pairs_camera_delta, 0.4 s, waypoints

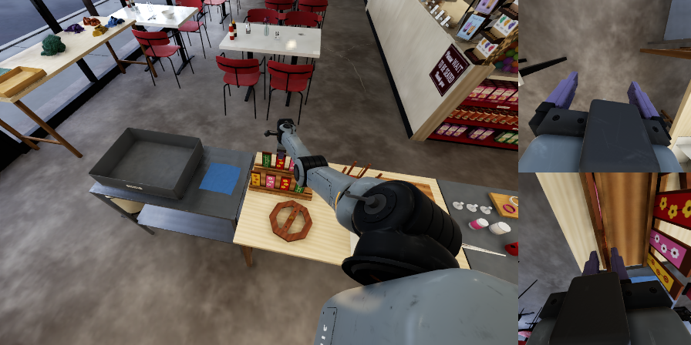R 122 -96 1076, 0 58 82, -19 80 -57, 24. L -176 566 496, -17 51 85, 41 -75 53, 94. Base. Head -66 55. Camera 980, 0 -57 -82

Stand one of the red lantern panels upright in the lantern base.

R: position x=+0 y=+0 z=+0 grip=-24 | base forward=+0 left=+0 turn_left=+0.0
